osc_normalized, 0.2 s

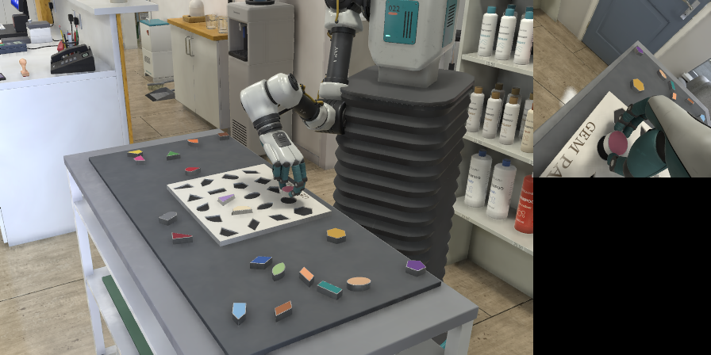R 455 -108 858, 0 0 -100, 38 92 0, 29, tips 15 24 124, 24 69 125, 6 68 125, -10 43 56, -22 42 51. Base. Camera 1508 489 1426, -77 -48 -41, -53 85 0

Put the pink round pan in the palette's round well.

[-0.006, -0.005, -0.061, 0.000, 0.000, 0.000, 0.69, 0.000, 0.000, 0.000, 0.000, 0.000, 0.000, 0.000, 0.000, 0.000, 0.000, 0.000, 0.000, 0.000, 0.000, 0.000, 0.000, 0.000, 0.000]
